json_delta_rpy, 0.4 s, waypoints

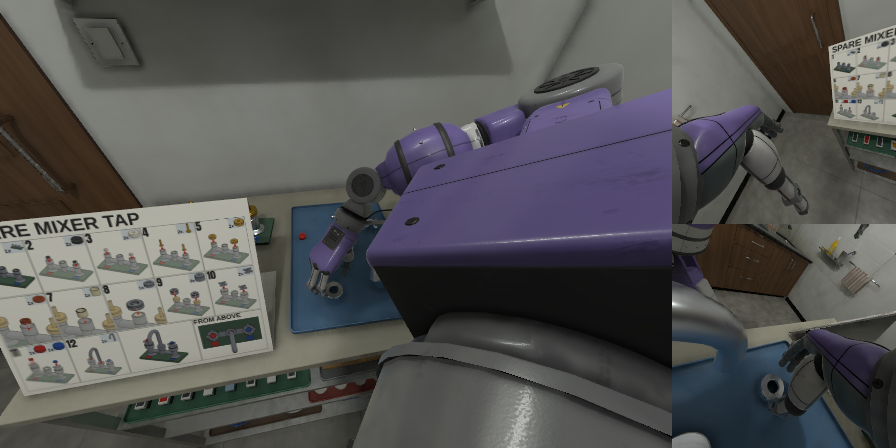R 272 -313 51, 0 0 -100, 27 96 0, 50, tips 15 14 124, 24 80 125, 6 79 125, -10 40 66. L 401 291 319, 0 0 -100, -100 0 0, 96, tips 15 12 123, 21 -106 124, 4 -106 125, -13 -107 122. Base. Head -60 43. Camera 123 -72 485, 37 -64 -68, -86 -51 0

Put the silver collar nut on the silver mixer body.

{"right": {"position": {"x": -0.7, "y": 1.3, "z": -31.2}, "rotation": {"roll": 0.1, "pitch": 0.0, "yaw": 0.1}, "grip": 0.53, "thumb": {"thumb_x": 0.1, "thumb_y": -0.1, "thumb_z": 0.0}, "index": {"index_x": 0.0, "index_y": 0.4, "index_z": 0.0}, "middle": {"middle_x": 0.0, "middle_y": 0.1, "middle_z": 0.0}, "ring": {"ring_x": 0.0, "ring_y": 0.0, "ring_z": 0.1}}, "left": {"position": {"x": 0.1, "y": 0.2, "z": 0.2}}, "head": {"pan": 0.1, "tilt": 0.0}}
